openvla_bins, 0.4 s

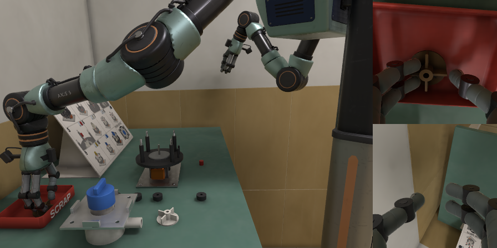R 180 -269 1196, -36 73 58, 10 64 -76, 24, tips 0 -21 145, 12 20 146, -12 20 146. L -348 187 616, 3 97 24, 4 -24 97, 33, tips 0 26 145, 12 -24 147, -12 -25 147. Base. Camera 349, -3 -97 -24

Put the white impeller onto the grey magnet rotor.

128 128 128 128 128 128 48 128 128 128 128 128 128 128 128 128 138 97 130 128 137 130 69 128 128 128 128 128 128 128 128 128 128 128 128
